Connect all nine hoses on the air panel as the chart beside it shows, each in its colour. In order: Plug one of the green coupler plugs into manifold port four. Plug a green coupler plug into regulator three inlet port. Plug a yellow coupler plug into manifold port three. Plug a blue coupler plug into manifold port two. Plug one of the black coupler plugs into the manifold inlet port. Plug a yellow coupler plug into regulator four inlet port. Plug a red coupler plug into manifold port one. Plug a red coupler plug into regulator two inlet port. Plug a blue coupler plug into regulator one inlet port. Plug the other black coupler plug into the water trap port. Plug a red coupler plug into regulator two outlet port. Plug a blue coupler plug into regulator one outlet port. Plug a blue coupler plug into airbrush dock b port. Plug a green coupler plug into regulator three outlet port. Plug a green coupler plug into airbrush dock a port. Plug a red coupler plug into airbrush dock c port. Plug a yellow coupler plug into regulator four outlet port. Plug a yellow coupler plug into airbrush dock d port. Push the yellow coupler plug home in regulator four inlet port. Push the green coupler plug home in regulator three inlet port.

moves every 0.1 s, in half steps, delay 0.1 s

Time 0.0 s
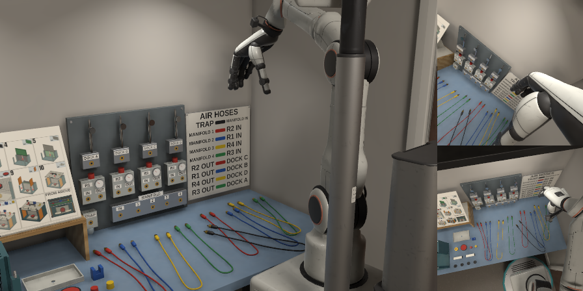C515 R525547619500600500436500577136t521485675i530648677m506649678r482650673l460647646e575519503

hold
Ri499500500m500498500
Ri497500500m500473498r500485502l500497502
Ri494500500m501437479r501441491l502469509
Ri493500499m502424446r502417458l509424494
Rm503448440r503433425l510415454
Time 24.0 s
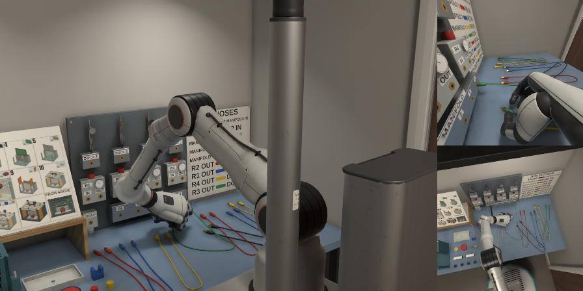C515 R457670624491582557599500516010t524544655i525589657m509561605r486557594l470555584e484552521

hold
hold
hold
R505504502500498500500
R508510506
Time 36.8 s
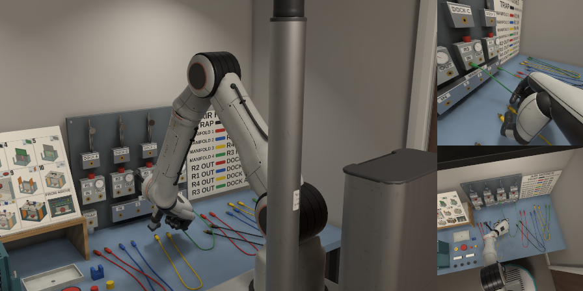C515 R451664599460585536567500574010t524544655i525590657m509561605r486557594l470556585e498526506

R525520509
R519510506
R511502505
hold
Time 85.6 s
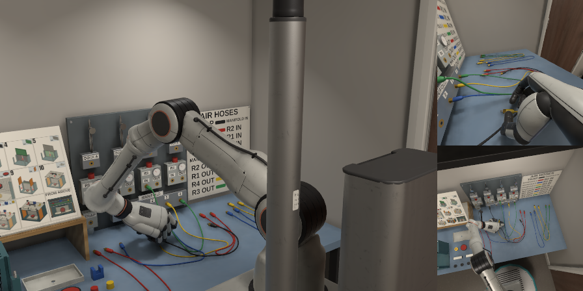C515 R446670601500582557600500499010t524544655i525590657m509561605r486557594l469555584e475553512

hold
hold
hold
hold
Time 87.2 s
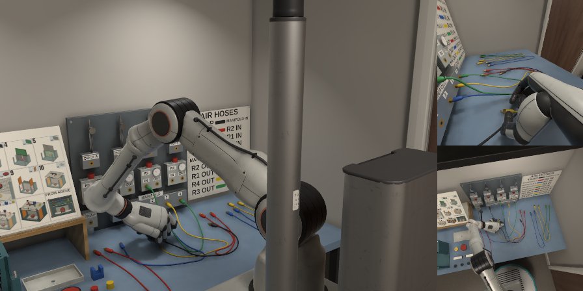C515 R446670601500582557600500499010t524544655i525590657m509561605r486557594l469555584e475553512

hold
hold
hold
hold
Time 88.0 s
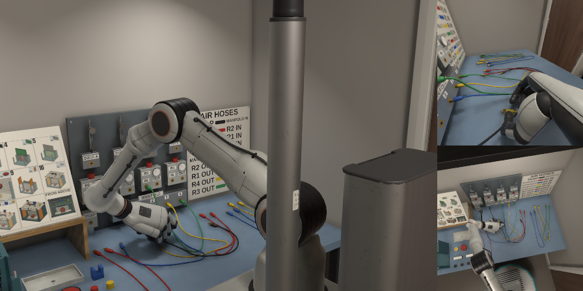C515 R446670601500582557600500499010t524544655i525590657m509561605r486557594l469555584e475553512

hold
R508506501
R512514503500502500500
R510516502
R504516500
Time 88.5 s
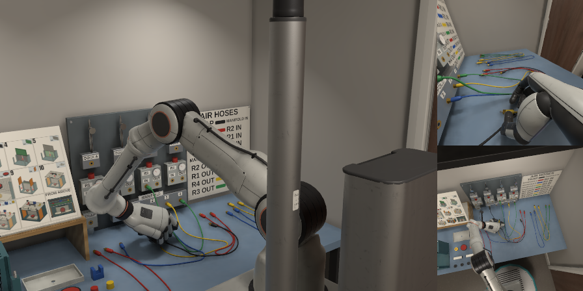C515 R447671602501582557600500499010t524544655i525590657m509561605r486557594l469555584e475554513

R503518499
R503520499
R503512499
hold
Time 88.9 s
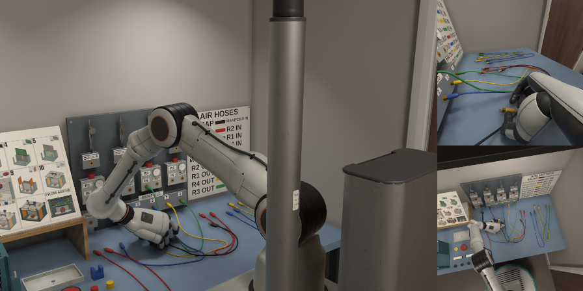C515 R448675602501582557600500498010t525544655i525590657m509561605r486557593l470555584e474556514

R503506499l500500501
hold
Rt499503500i500497500
R503504499502500501500t499505500i500495500
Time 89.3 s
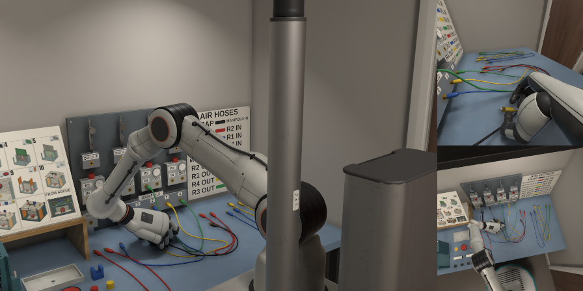C515 R447675602501583556600500498010t525544655i525590657m509561605r486557594l470555585e474556514

R503502497i500495500
R505502498t499499500i500495500
Ri501495500
Ri501495500
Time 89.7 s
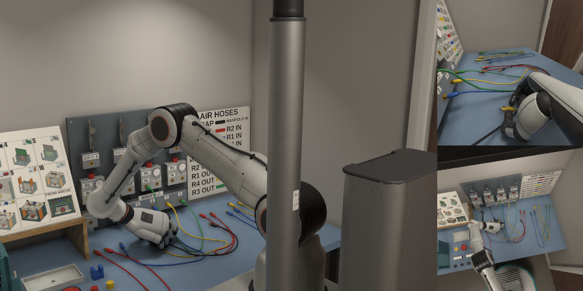C515 R447675602501583556600500499005t525546655i525585657m509561605r486557594l470555585e474556514

Ri500495500
R503500499i500495500
Ri500495500
Ri501494500
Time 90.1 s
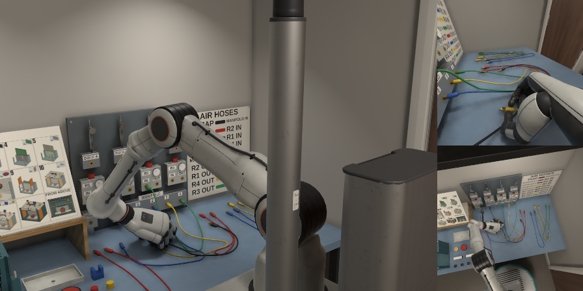C515 R447675602501583556600500498004t525545655i526578657m509561605r486557594l470555585e474556514

Ri501494499
Rt500505499i501497498
Rt500511497i501493496m500501497r500501497l500501497
Rt501515495i502490494m500500495r500500496l501501496
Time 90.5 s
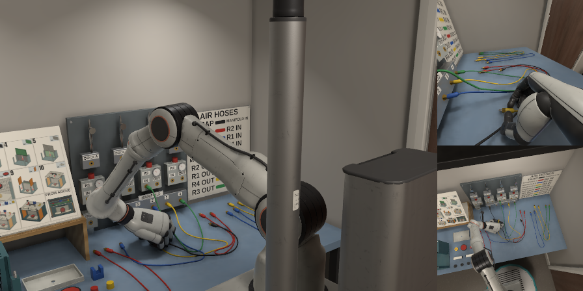C515 R447675602501582557600500498002t525545655i527575657m509561605r486557593l470555585e474556514

Rt501515494i502488493r500500496
R503502499t501515494m500500495r500500496l501501496
Rm500500496r500500496
Rm500500496r500500496l500501497
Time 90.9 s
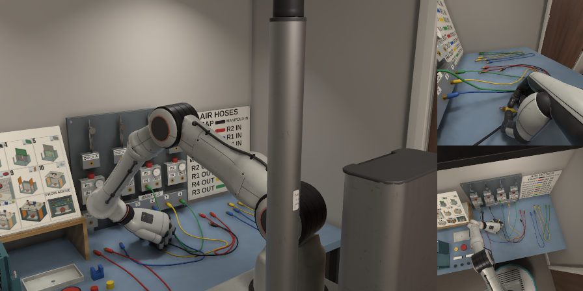C515 R447675602501582557600500499000t525547655i527574656m509562598r486557588l470557579e474556514

Rm500500496r499501496l500501497
R503498499
R503492499m500500496r500501496l500501497
R504484500m500500496l500501497
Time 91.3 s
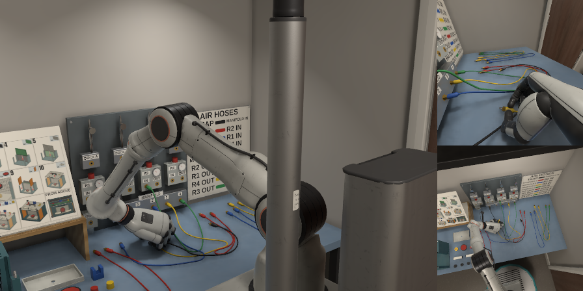C515 R447675602501582557600500498000t525548655i527574657m509562594r486558584l470558576e474556513

R505468498m500501497r500501497l500501497
R503456497
R503442497m500502498r499502499
R509434495500498500500
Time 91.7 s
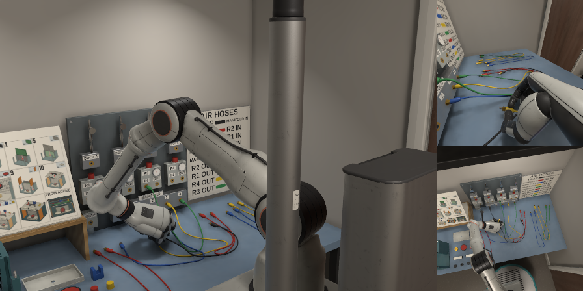C515 R448668601501582557600500499000t525548655i527574657m509563590r486559580l469559573e477549511

R517422501498488499500
R529416509498478499500t501515493i503488493r500502499
R550424531498468499500
R569436557496458498500
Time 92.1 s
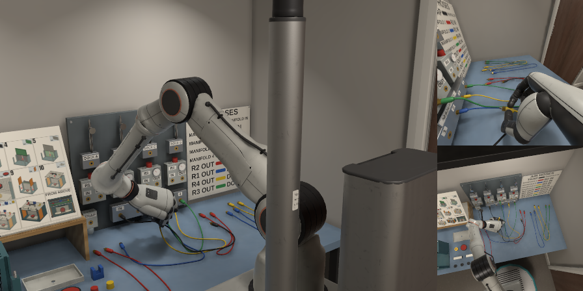C515 R452651603493582556599500512000t525548656i531574657m509564589r486561580l469559572e488533506

R570454582496452498500
R560470595498452499500
R540484597499460497500
R524488592501468498500
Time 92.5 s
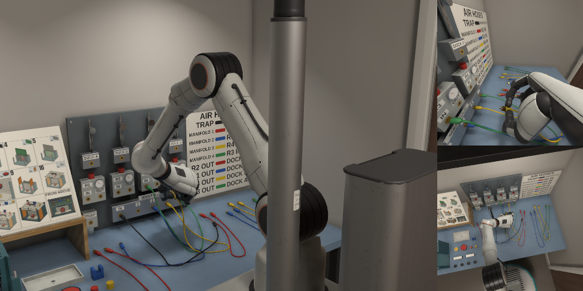C515 R465643621475585547589500545000t523549656i534573657m509564589r486561579l469559572e503525509

R507492582502478501500
R498492574502488501500
R492496558
R488498545
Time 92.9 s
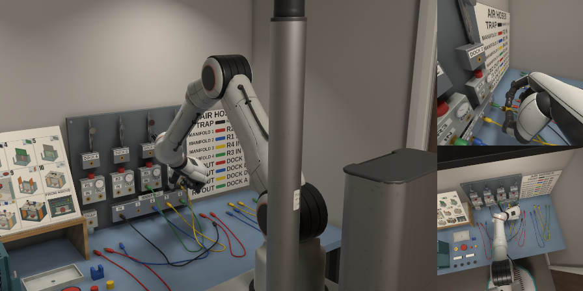C515 R466642636469585542581501558000t523549656i534573657m509564589r486561579l469559572e506528515

R488498532
R490498522t504512494i495491494
R495498511t504511495i495492495
Rt503510496i496492496
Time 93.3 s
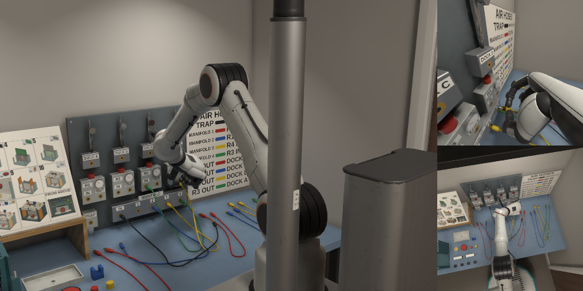C515 R463642645469585543582500558000t523549655i530574657m509564589r486561579l469559572e504533520

Rt502508497i499492496
Rt502507497i500493496
hold
hold
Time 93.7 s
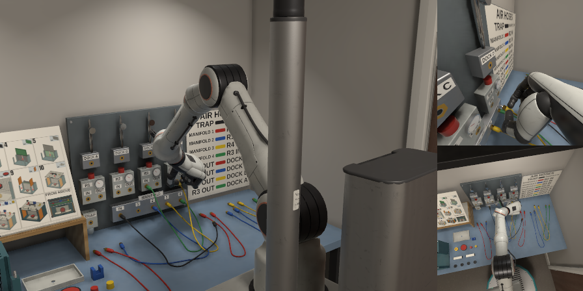C515 R463642645469585543582500558000t524548656i526574658m509564589r486561579l469559572e504533520

R496504509495498496500t501507497
R490508517491498491500
R489508519489498491500
R491504516489496491500
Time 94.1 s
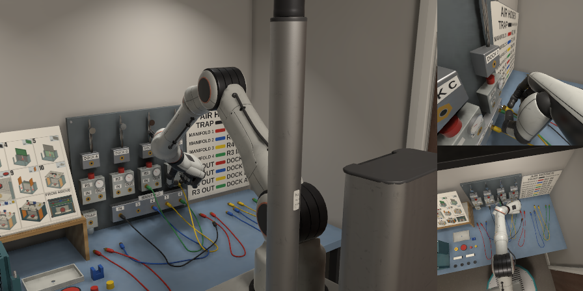C515 R462643647472587540581500558000t524548655i526574658m509564589r486561579l469559572e502536522

R494498513489496491500t501507497i502492495
R494496508490496493500
R495494506495498496500t501508496i502491494
R496496505t500507497i501492495
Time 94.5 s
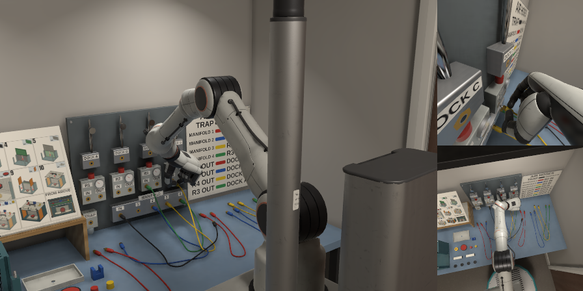C515 R461644650477592530579500561000t524549655i527574658m509564589r486561579l469559572e500542526

R497498503500500500500
R498498504
R499498502
Ri502491495
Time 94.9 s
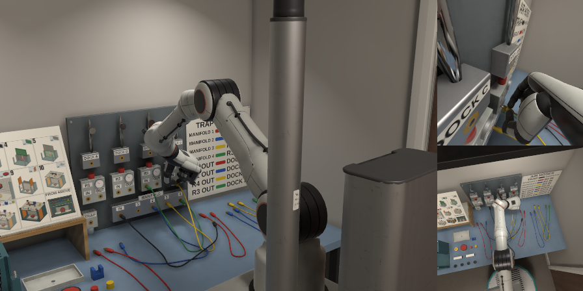C515 R460644651477593530580500561000t523548655i526574658m509564589r486561579l469559572e500543526

Rt500509496i502490493
Rt500510496i502488493
Rt501513494i503486490m500500501
R498494499t502519491i505480486r499500500
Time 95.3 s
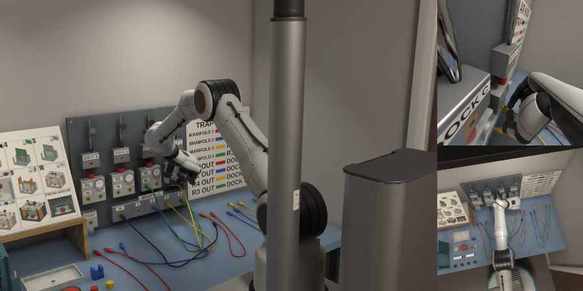C515 R460644651477593530580500561000t522549655i526574658m509564589r486561579l469559572e500543526

R496490498t502520490i505479485
R495486498
R494488499
hold
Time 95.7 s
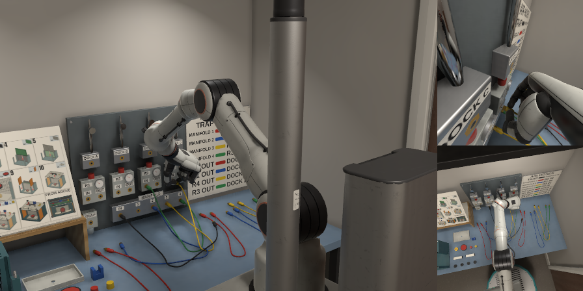C515 R460643651478593530580500560000t522549655i526575658m509564589r485561579l469559572e500543526

R493490501
R492492503
R489492506t502519491
R488492508
